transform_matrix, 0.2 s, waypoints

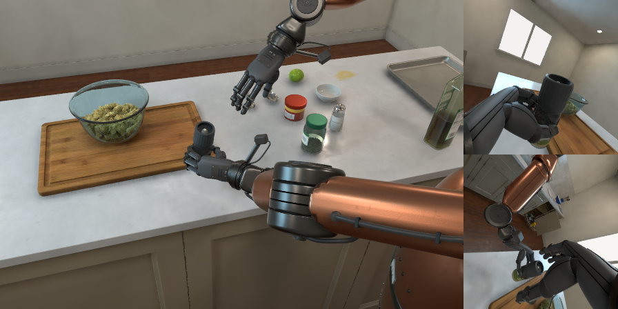R 565 -125 268, 25 2 -97, 15 99 6, 75, tips 13 -4 105, 18 83 106, 3 84 105, -10 84 102. L 662 -58 135, 73 -64 -25, -67 -73 -12, 39, tips 13 -13 104, 18 -64 105, 3 -65 105, -11 -63 102. Camera 250 555 765, 36 -66 -66, -87 -49 2
right matrix: -0.956 0.154 0.250 0.565 0.164 0.986 0.020 -0.125 -0.244 0.060 -0.968 0.268; gripper: 0.075; thumb: 0.013 -0.004 0.105; index: 0.018 0.083 0.106; middle: 0.003 0.084 0.105; ring: -0.010 0.084 0.102
left matrix: 0.104 -0.675 0.731 0.662 -0.252 -0.729 -0.637 -0.058 0.962 -0.118 -0.246 0.135; gripper: 0.039; thumb: 0.013 -0.013 0.104; index: 0.018 -0.064 0.105; middle: 0.003 -0.065 0.105; ring: -0.011 -0.063 0.102

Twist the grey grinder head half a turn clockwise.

right matrix: -0.960 0.118 0.255 0.567 0.128 0.991 0.023 -0.122 -0.250 0.055 -0.967 0.255; thumb: 0.013 -0.004 0.104; index: 0.018 0.083 0.105
left matrix: 0.049 -0.670 0.741 0.630 -0.251 -0.726 -0.640 -0.089 0.967 -0.154 -0.204 0.133; gripper: 0.024; thumb: 0.015 -0.037 0.099; index: 0.018 -0.050 0.102; middle: 0.003 -0.057 0.104; ring: -0.010 -0.060 0.101
